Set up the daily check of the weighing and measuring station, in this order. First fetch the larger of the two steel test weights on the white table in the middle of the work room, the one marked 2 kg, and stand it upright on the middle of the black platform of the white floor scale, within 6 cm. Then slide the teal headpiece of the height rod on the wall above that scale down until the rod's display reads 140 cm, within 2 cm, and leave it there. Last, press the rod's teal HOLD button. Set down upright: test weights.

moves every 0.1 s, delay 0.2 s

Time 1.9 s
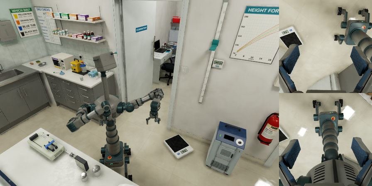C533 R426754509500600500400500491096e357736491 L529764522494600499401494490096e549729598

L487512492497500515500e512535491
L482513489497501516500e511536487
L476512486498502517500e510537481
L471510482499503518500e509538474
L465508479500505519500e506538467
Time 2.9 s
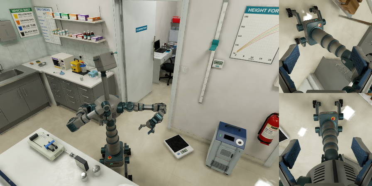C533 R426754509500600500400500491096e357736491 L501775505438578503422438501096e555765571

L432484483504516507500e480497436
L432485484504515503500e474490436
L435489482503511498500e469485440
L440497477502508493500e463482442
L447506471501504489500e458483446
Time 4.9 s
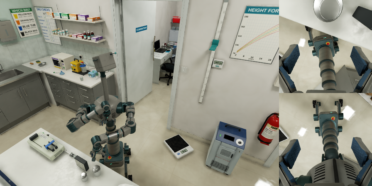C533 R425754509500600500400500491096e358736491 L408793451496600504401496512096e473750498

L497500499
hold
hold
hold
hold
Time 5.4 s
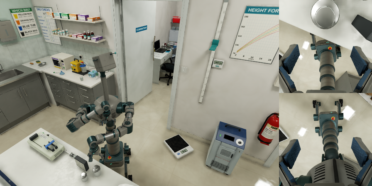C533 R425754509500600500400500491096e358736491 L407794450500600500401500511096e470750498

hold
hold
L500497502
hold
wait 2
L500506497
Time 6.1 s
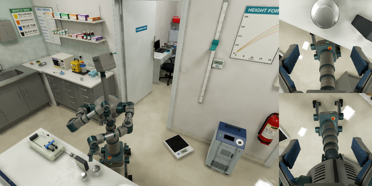C533 R425754509500600500400500491096e358736491 L407793450500600500401500511096e470750498

L500514491
L500523485
L500530480
L499532482499500499500
L500530486
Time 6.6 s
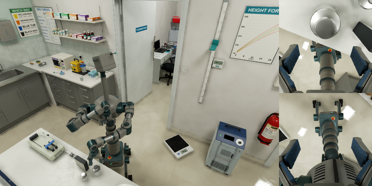C533 R425754509500600500400500491096e358736491 L406803444500600501401500511096e465755498

L500524491
L500520495
L500516498
L501513500
L501507501
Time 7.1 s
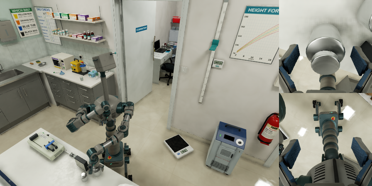C533 R425754509500600500400500491096e358736491 L406817438501600500401501511096e460762498

hold
L500498502
L500498502500500500460
L501498502500500500460
L501499502500500500460
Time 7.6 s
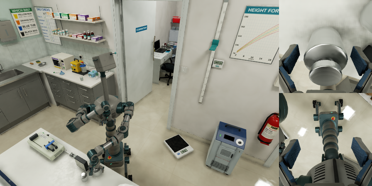C533 R425754509500600500400500491096e358736491 L406819438501600500401501511094e460763498

L501499501499500500460
L501499501499500500460
L501499501500500500490
L501499501500500500490
L501499501500500500490
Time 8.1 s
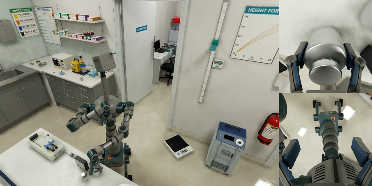C533 R425754509500600500400500491096e358736491 L406819438500600500401500511067e460764498

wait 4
L501495501
L501490502
L501481502
L502471503
L507463509499499500500e510480500
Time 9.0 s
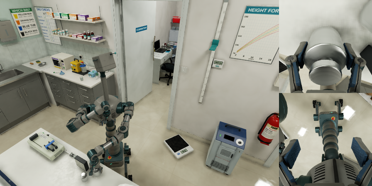C533 R425754508500600501400500491096e358736491 L406818438501600500401501511067e460763498

L514457516499498500500e522480499
L524465523500497501500e537487500
L532479530501495501500e548493503
L539490535501494500500e553499506
L541493538501495500500e554502510
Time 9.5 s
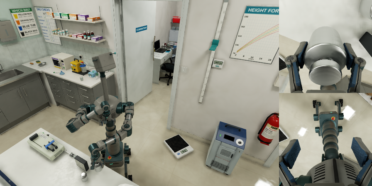C533 R425754509500600500400500491096e358736491 L413805445500600499400500507067e478756498

L541493538501495500500e551502513
L540493538501494500500e548501516
L539493538501494500500e546501519
L539493538501495500500e545501522
L538493537501495500500e542501524
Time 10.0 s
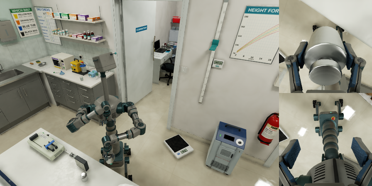C533 R426754509500600500400500491096e358736491 L438805465500600499400500496067e506757505

L538493537501494500500e542500528
L538493537501494500500e539499530
L538493537501495500500e538500533
L538494537501495500500e536500536
L538493536500494500500e535500540
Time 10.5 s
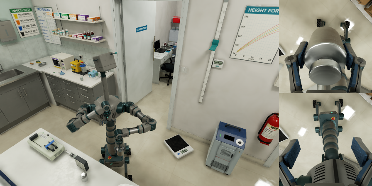C533 R426754509500600500400500491096e358736491 L459806484500600500401500486067e529758521

L536493534500494499500e532500541
L532493532501495499500e527501539
L524493524501496500500e518498531
L514493516e513499522
L506492508500499499500e504499509
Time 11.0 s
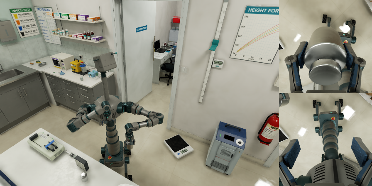C533 R426754509500600500400500491096e357736491 L477807500500600500403500477067e545759542

Le501499502
hold
hold
hold
hold
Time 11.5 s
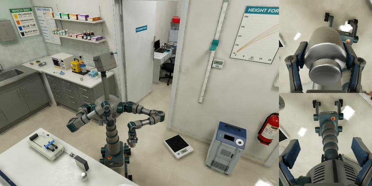C533 R426754509500600500400500491096e357736491 L480807502500600500403500476067e547759544

L498492502
L497492502
hold
hold
hold
B501502502
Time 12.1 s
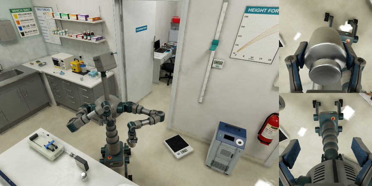C533 R426754509500600500400500491096e357736491 L480807502500600500403500476067e546759544

B503507507
B507514515
B511522523
B514530531
B516537538
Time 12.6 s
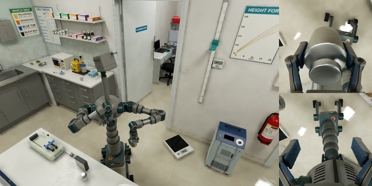C533 R433754507501600500401501487096e367736487 L487806503501600500404501472067e554759548

B519543545
B522548551
B524553556
B525556560
B526560564
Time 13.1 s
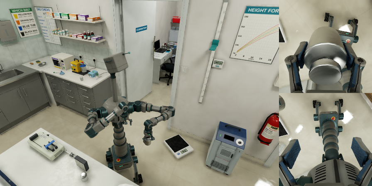C533 R473754505500600500405500469096e411736473 L527807510500600500411500455067e584759566

B527563567
B528565568
B528566569
B528566568
B528564567
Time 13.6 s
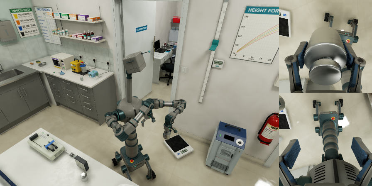C533 R527754513500600500415500447096e474736467 L578807531500600500424500435067e619759600

B527562565
B525559562
B524554558
B522549552
B520544547
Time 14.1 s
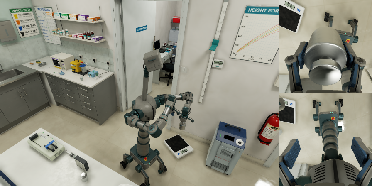C533 R576754534499600500430499428096e535736476 L621807564500600500442500419067e644759639

B517538540
B514531533
B511524526
B508516518
B504508509
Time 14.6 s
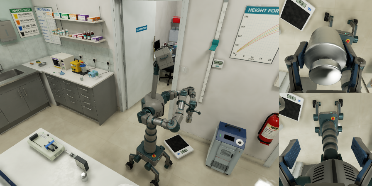C533 R602754552499600500441499419096e568736487 L642807587500600500454500411067e655759664

hold
hold
hold
hold
hold
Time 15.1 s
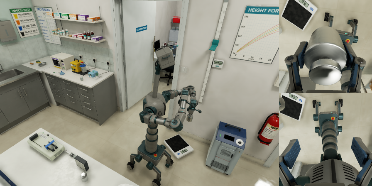C533 R603754552500600500442500418096e572736488 L643806589500600500455500411067e656759666

hold
hold
hold
hold
hold
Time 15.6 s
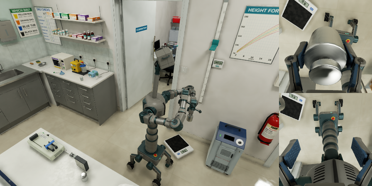C533 R604754553499600500442500418096e573736490 L644807590500600500455500411067e656759668

L499500505500499500500
L501510512500498500500
L502520519500497500500
L503524522500496499500
L503527524500496500500
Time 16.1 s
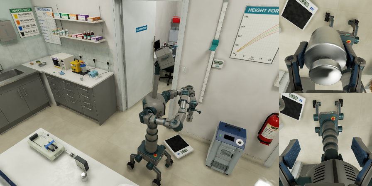C533 R604754553500600500442500418096e573736489 L645815595500600500458500409067e653762673

L502527524500496500500
L502527524500496500500
L502527524501496500500
L502527524501496500500
L501527523500496499500
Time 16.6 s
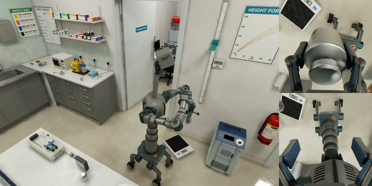C533 R604754553500600500442500418096e573736489 L648833607500600500465500406067e645767686

L501527524500496499500
L501527525500496500500
L500527525500496500500
L500527524501496500500
L500526524501497500500
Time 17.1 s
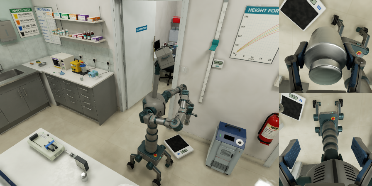C533 R604754553500600500442500418096e573736489 L650855621500600500472500404067e639769694

L500527524500497500500
L500526524500496499500
L500526524500496499500
L500526524500497500500
L500527525501497500500
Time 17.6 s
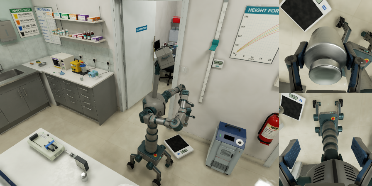C533 R604754553500600500442500418096e573736489 L651872633501600500478500402067e636771696

L500527525501497500500
L499527524500497500500e504507494
L499526523500497500500
L500525524500497499500
L499526525501497499500
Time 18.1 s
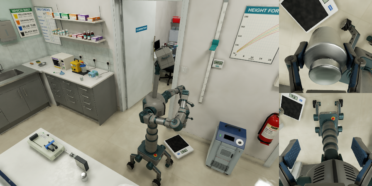C533 R604754553500600500442500418096e572736489 L653894647500600499484499401067e637775694

L499526525501497499500
L499526524500497500500
L499526525501497500500
L499526525501496500500
L499526525501496500500
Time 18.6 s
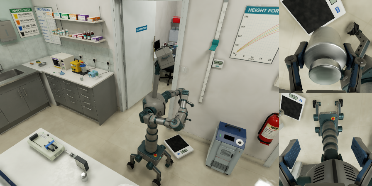C533 R604754553500600500442500418096e572736489 L654911659500600500489500401067e639784689

L499525525501496499500
L499526526501497499500
L499526526501497499500e496526487
L501525525501497499500e486530494
L500523523501497499500
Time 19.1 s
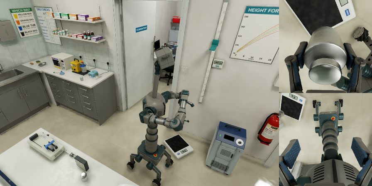C533 R604754553500600500442500418096e572736489 L654931673500600499496499400067e638798682

L500521523501497499500
L500517520501497499500
L500512517501497500500
L500506512
L500501509
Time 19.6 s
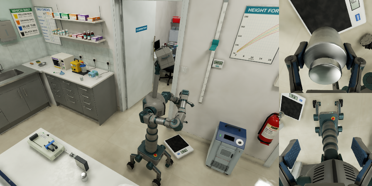C533 R604754553500600500442500418096e572736489 L654946683500600500501500400067e625816679

L499496505
hold
hold
hold
hold
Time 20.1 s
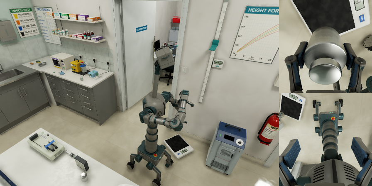C533 R604754553500600500442500418096e572736489 L654949685500600500501500400067e622820677

hold
L501491501
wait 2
L499492499
hold
R497499499
R497501499 L499494500
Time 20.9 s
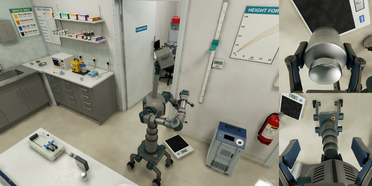C533 R604754553500600500442500418096e572736489 L655948686500600500501500400067e622820677

R498505499e503505503 L499498500e498505503
R498509498e503510502 L498503500e498509506
R498513498e504515502 L499507500e499513506
R498516498e505518502 L499510501e499516505
R497521499e506522501 L498514501500499500500e497521503
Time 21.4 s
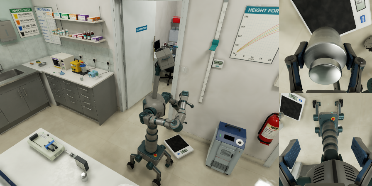C533 R604760553500600500442500418096e573740488 L654954686500600500501500400067e620825677

R497524499e507525501 L498517500e496526499
R497524499e507525500 L499518500e496526497
R498522498501500501500e507523501 L499516501e499523500
R497520499e507522501 L499513501e501519504
R497520499e507522501 L499512500e501518504
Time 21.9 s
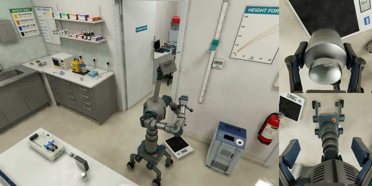C533 R604772553499600500442500418096e575753487 L654966686499600500502500400067e618839676

R498518499e507520501 L500511500e502516505
R498519499e508521501 L499512500e501518504
R497519499e508521501 L499512501501500500500e501517504
R497520498e508522501 L499513501e501519503
R497519498e508522501 L499512500500500500500e502518504
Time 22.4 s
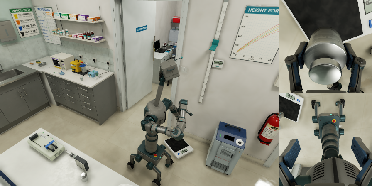C533 R604783553499600501442500418096e578764486 L653977687499600501502501400067e618850677

R498520499e509522501 L498513500e501519503
R498519499e509522501 L499513501e501518503
R497518499e509521501 L499512501e502517505
R497519499e509522500 L500512500e502517504
R498519499e509522500 L500512500e502517503
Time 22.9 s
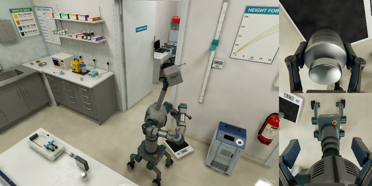C533 R604794553498600501442500418096e581776485 L653988687499600501502501400067e618861678

R498519499e509522500 L499513500e501519502
R497519499e509522500 L500512501e502517504
R497519499e510522500 L499512500e502517504
R498519499e510522500 L500512500e502518503
R497518499e510522500 L500512500e502518502
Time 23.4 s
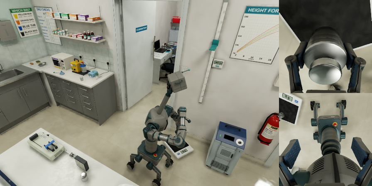C533 R604806553499600501442500418096e585787484 L653999687499600501502501400067e619872678

R497518499e510522500 L500511500e502517503
R498517499e510521501 L501510500e502516504
R497518499e510521500 L501512500e501518502
R497519499e510522500 L501513500e501520501
R497518499e510521501 L501512499e501518502
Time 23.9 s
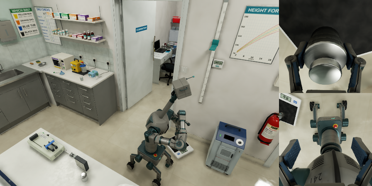C533 R604818553499600501442500418096e589798483 L653999687499600501502501400067e619883679

R497517500e511521501 L502511499e501517503
R497516500e511520502 L501509499e501515505
R497512500e510518503 L502506499500500499500e501512508
R496508500500500499500e508512503 L502502499e499509506
R496504500e505507502 L503498498499500499500e498506502
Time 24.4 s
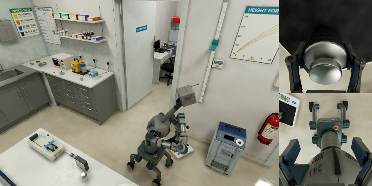C533 R604826553499600501442500418096e594808483 L654999686499600501502501400067e619893680

Le498503500
R497499499500500500500 L500492500
hold
hold
hold
L499494500
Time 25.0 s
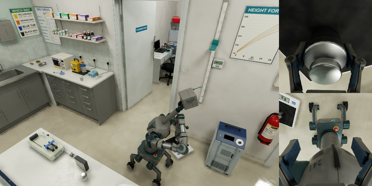C533 R603827553499600500442500418096e595809483 L655999686500600500502500400067e618895680

L499497500
L500498500
L500498500
L500497500
L500497501
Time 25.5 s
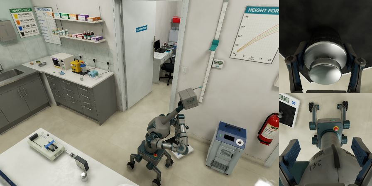C533 R603827553499600500442500418096e595809483 L655999685500600500502500400067e618897678

L501498501
L500498500
L499490500
hold
hold
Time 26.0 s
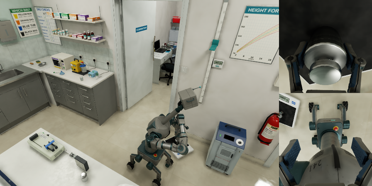C533 R603827553499600500442500418096e595809483 L655999685500600500502500400067e618898676

hold
hold
hold
L501494501
L501502501500500499529
hold
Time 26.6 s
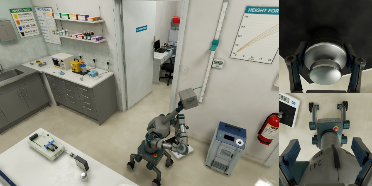C533 R603827553499600500442500418096e595809483 L655999686500600500502500400067e618898676

hold
hold
L498497499
L499486499501500501500
L500472500501500502500
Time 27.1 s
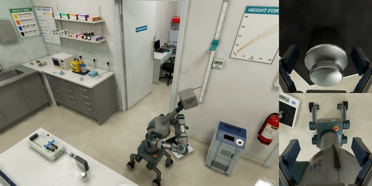C533 R603827553499600500442500418096e595809483 L655999686501600500502500400096e618900675

L500458500502500502500
L500450499502500503500
L504446495501500504500
L509446492501500504500
L512447489502500504500
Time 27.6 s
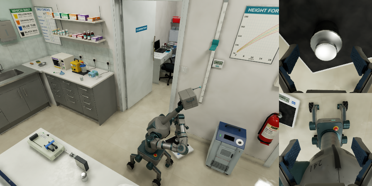C533 R603827553499600500442500418096e595809484 L656999686497600504502504400096e624877692

L516448487502499504500
L518449487502499504500
L518449487502500504500
L517448487501500504500
L517448487501500504500
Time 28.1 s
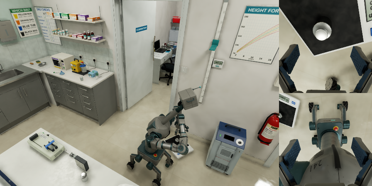C533 R603827553499600500442500418096e595809483 L664980679491599508502508400096e640851693

L518449487502500504500e535451475
L517452487502500503500
L513461490502500503500
L508473493
L504485497
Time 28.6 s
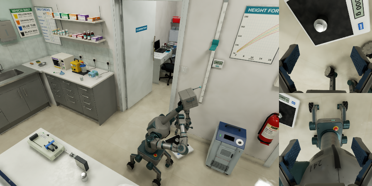C533 R603827553499600500442500418096e595809483 L673953672486598512501512401096e657824680

hold
hold
hold
hold
hold
